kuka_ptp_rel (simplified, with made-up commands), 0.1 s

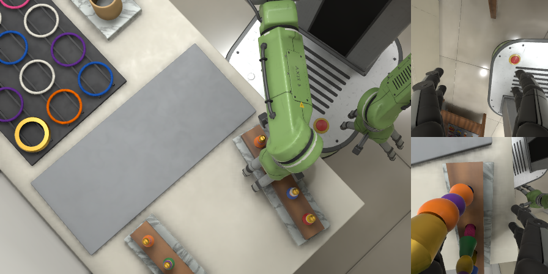R joints -41 -15 61 53 138 122 22, 391 75 807, 2 1 -100, -92 39 -1, 116, tips 18 -66 147, 18 66 147, -18 66 147, -18 -66 147. L joints -9 -26 6 57 150 49 -80, 139 239 465, -2 20 -98, 0 -98 -20, 126, tips 18 74 147, 18 -74 147, -18 -74 147, -18 74 147. Torso joints 710. Base. Camera 589 38 2146, -11 -9 -99, -59 81 0

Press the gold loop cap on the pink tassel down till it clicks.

R: PTP_REL {A1 -0.05, A2 -0.40, A3 1.14, A4 0.16, A5 -0.83, A6 1.36, A7 -0.76}
R: GRIP(115.8)
L: PTP_REL {A1 -0.13, A2 -0.08, A3 0.01, A4 0.07, A5 -0.01, A6 -0.01, A7 0.14}
